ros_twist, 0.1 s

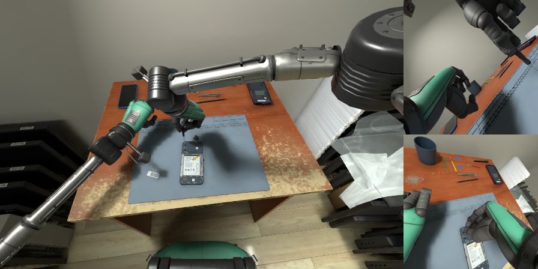R 487 63 847, -7 21 -98, 73 -66 -19, 0, tips 17 38 124, 21 50 122, 4 48 119, -9 33 67, -19 34 62. L 578 161 825, 74 -24 -63, -53 37 -76, 10, tips 17 -29 107, 18 -65 108, 7 -44 74, -10 -41 65, -21 -40 59. Base. Head 0 44. Camera 148 1 1259, 60 0 -80, 0 -100 0

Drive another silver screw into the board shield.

right_twist: {linear: {x: -0.003, y: 0.000, z: 0.003}, angular: {x: 0.02, y: -0.05, z: 2.06}}
right_gripper: {position: 0.000}
right_thumb: {thumb_x: 0.000, thumb_y: 0.000, thumb_z: 0.000}
right_index: {index_x: 0.000, index_y: 0.000, index_z: 0.000}
right_middle: {middle_x: 0.000, middle_y: 0.000, middle_z: 0.000}
right_ring: {ring_x: 0.000, ring_y: 0.000, ring_z: 0.000}
right_little: {little_x: 0.000, little_y: 0.000, little_z: 0.000}
left_twist: {linear: {x: 0.000, y: 0.000, z: 0.000}, angular: {x: 0.00, y: 0.00, z: 0.00}}
left_gripper: {position: 0.010}
left_thumb: {thumb_x: 0.000, thumb_y: 0.000, thumb_z: 0.000}
left_index: {index_x: 0.000, index_y: 0.000, index_z: 0.000}
left_middle: {middle_x: 0.000, middle_y: 0.000, middle_z: 0.000}
left_ring: {ring_x: 0.000, ring_y: 0.000, ring_z: 0.000}
left_little: {little_x: 0.000, little_y: 0.000, little_z: 0.000}
cmd_vel: {linear: {x: 0.000, y: 0.000}, angular: {z: 0.00}}
head: {pan: 0.00, tilt: 0.00}
